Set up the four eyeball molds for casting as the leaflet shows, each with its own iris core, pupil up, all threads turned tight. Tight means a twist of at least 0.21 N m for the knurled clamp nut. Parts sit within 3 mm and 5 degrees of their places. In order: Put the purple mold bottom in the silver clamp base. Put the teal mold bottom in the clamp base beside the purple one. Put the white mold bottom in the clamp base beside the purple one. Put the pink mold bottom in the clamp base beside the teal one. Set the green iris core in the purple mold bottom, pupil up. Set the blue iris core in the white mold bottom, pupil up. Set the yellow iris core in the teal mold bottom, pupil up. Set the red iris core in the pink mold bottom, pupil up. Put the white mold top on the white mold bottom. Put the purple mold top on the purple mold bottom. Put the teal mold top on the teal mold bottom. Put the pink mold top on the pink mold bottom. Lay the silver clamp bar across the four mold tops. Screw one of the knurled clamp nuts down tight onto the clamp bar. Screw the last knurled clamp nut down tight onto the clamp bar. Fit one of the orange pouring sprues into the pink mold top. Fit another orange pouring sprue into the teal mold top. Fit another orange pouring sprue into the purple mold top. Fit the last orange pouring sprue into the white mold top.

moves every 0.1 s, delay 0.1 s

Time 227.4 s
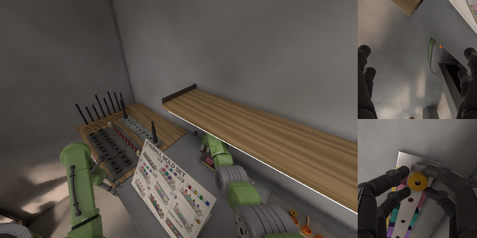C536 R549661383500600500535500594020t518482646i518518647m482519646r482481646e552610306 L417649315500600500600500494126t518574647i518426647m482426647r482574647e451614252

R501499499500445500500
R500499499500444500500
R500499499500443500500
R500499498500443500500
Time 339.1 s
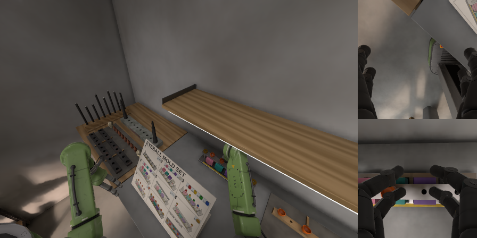C536 R586653355533586538571504430036t519474647i518526646m482526647r482474647e558626259 L417649316500600500600500494126t518574647i518426647m482426647r482574647e451614253

R530503474497517504500
R529504474497517503500
R528503473497517502500
R528502473497517502500
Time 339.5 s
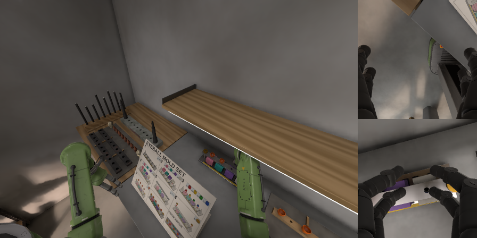C536 R598655344537589527552504415036t519474647i518526646m482526647r482474647e560626256 L417649316500600500600500494126t518574647i518426647m482426647r482574647e451614253

R528502472497516501500
R527501472497517500500
R526500471497517500500e504494496 Le500501500
R526500471497517500500
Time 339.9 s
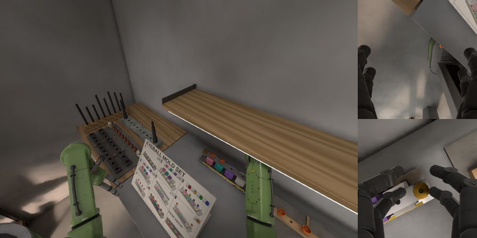C536 R610656332541590514530501405036t519474647i518526646m482526647r482474647e562625254 L417650316500600500600500494126t518574647i518426647m482426647r482574647e451615253

R525501470498517499500
R525501470498517498500
R524501470498517498500
R524502469498517498500
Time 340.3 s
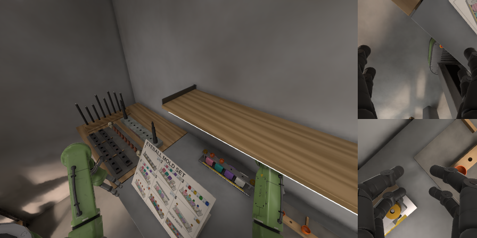C536 R619657321543590503509499400036t519474647i518526646m482526647r482474647e563625252 L417650316500600500600500494126t518574647i518426647m482426647r482574647e451615253

R523503469498516497500
R523504468498516496500
R522505468498516496500
R521505467498517495500
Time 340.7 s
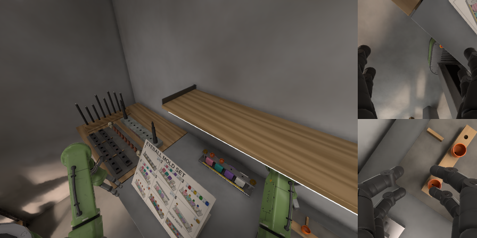C536 R629659308546588490485497401036t519474647i518526646m482526647r482474647e564625250 L417650316500600500600500494126t518574647i518426647m482426647r482574647e451615253

R520506467499517495500
R520506467499516494500
R519505468499515494500
R517505470499514494500
